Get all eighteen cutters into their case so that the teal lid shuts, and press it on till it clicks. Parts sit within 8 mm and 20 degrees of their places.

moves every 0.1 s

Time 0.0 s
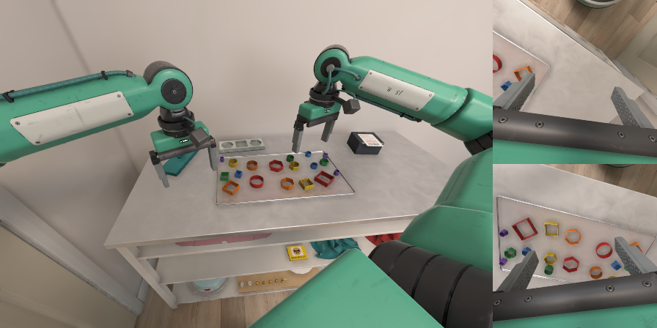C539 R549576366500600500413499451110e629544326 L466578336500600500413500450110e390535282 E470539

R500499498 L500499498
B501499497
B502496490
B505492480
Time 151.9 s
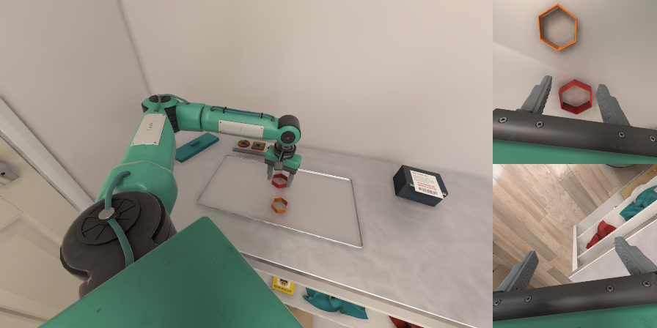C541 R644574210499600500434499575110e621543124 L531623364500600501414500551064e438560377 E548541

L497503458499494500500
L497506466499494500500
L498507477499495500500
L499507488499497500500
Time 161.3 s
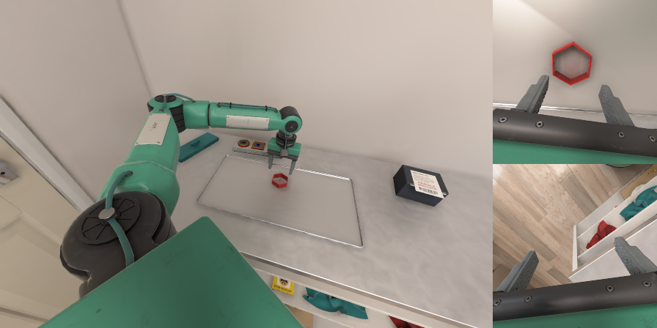C541 R644573210499600500434499575110e621543124 L535624382500600500407500538072e442561377 E548541

L499507481499491500500
L499507491499494500500
L499505497500496500500
hold
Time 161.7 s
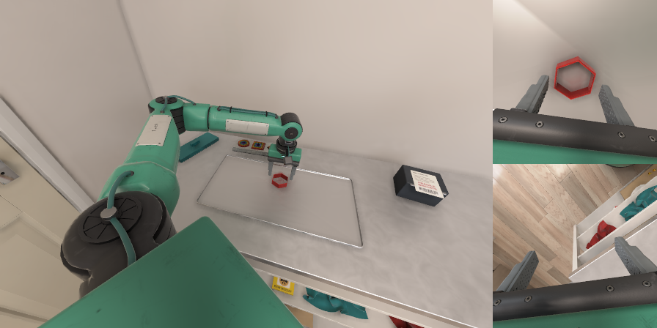C541 R644573210499600500434499575110e621543123 L535626378500600500404500529072e442562377 E548541

hold
hold
L500503500
L500506500
L500508500
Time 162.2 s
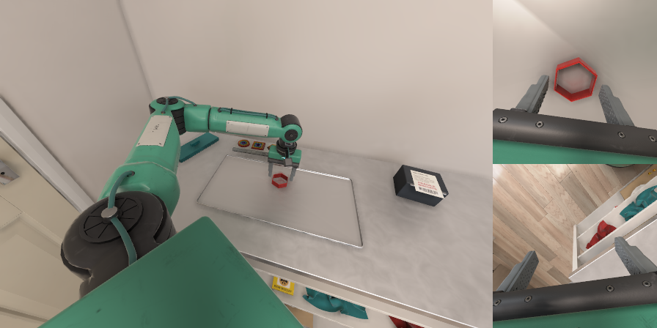C541 R644573210499600500434499575110e621543123 L535628379500600500404500529072e442563377 E548541

L499509500
L499507500
L499504500
L499502499
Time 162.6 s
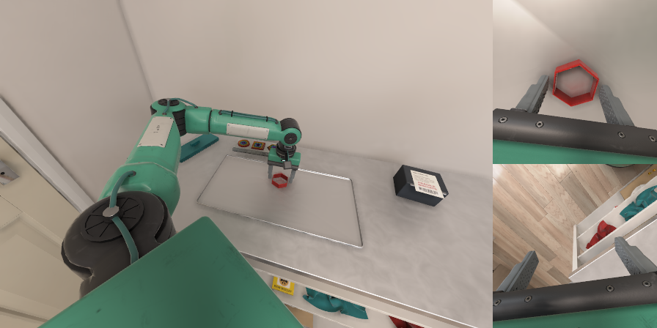C541 R644573210499600500434499575110e621543123 L535631379500600500404500529072e442564377 E548541

hold
hold
L500499500500500499483
hold
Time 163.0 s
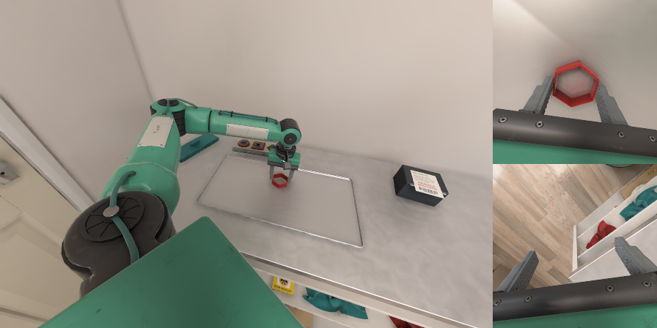C541 R644573210499600500434499575110e621543123 L535631379500600500404500529059e442564377 E548541

L499499500500500500500
hold
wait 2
L499487499e500494500
L499477501e500488501
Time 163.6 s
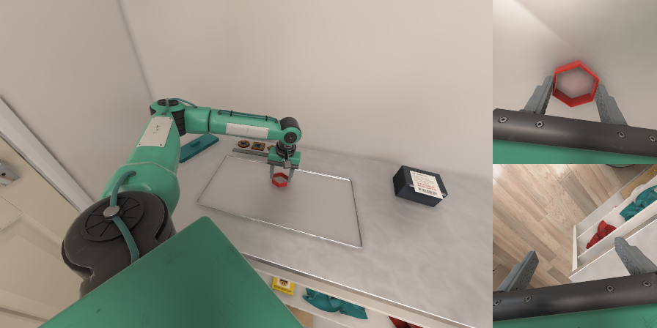C541 R644575210499600500434499575110e621544123 L535629379500600500404500529059e442564377 E548541

L499476508500503500500e502490499
L499481517500506500500
L500486532500508500500
L499492544500510500500
